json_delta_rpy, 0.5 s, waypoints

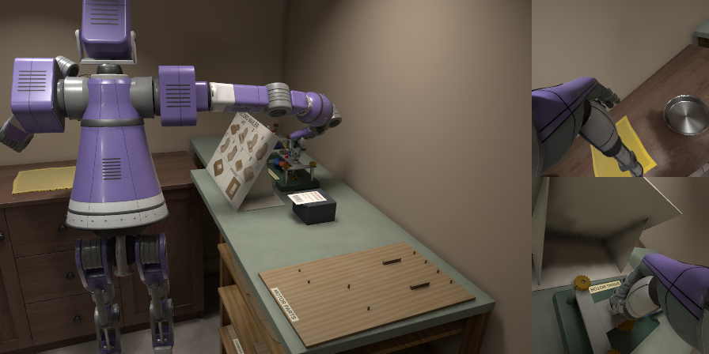R 256 -642 121, 6 7 -100, 64 76 9, 0, tips 15 44 123, 24 49 125, 5 49 124, -10 44 56. L 494 177 246, 0 0 -100, -100 0 0, 96, tips 15 12 123, 21 -106 124, 4 -106 125, -13 -107 122. Base. Camera -1296 -151 725, 89 -21 -39, -22 -98 4

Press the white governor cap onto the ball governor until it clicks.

{"right": {"position": {"x": -1.5, "y": 2.4, "z": -6.0}, "rotation": {"roll": 0.0, "pitch": 0.2, "yaw": 0.4}, "thumb": {"thumb_x": 0.9, "thumb_y": 11.4, "thumb_z": -4.3}, "index": {"index_x": -1.9, "index_y": -6.1, "index_z": -2.9}, "middle": {"middle_x": 0.0, "middle_y": -4.8, "middle_z": -2.5}, "ring": {"ring_x": 0.0, "ring_y": 0.0, "ring_z": -0.1}}, "left": {"position": {"x": 2.3, "y": -2.6, "z": -0.6}, "rotation": {"roll": 0.1, "pitch": 0.1, "yaw": 0.0}}, "base": {"forward": 0.0, "left": 0.1, "turn_left": 0.0}}
